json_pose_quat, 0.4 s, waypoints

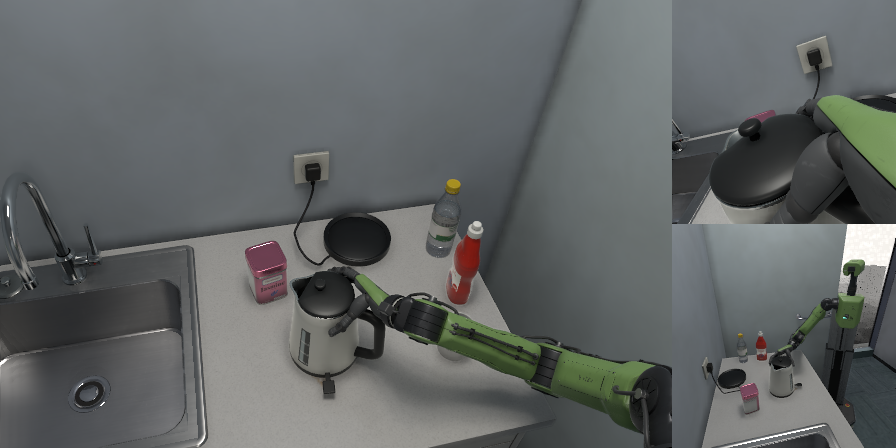R 614 -391 174, 79 19 -59, 30 -95 8, 96, tips 15 -18 120, 21 122 113, 4 118 119, -12 114 118. Camera 460 295 1122, 15 -69 -71, -97 -25 3
{"arm": {"position": [0.614, -0.391, 0.174], "rotation": [0.031, -0.877, -0.152, -0.454], "gripper": 0.096, "thumb": [0.015, -0.018, 0.120], "index": [0.021, 0.122, 0.113], "middle": [0.004, 0.118, 0.119], "ring": [-0.012, 0.114, 0.118]}}

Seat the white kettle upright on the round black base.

{"arm": {"position": [0.615, -0.390, 0.173], "rotation": [0.032, -0.877, -0.153, -0.454], "thumb": [0.017, 0.023, 0.125], "index": [0.020, 0.101, 0.121], "middle": [0.004, 0.103, 0.122], "ring": [-0.012, 0.109, 0.119]}}
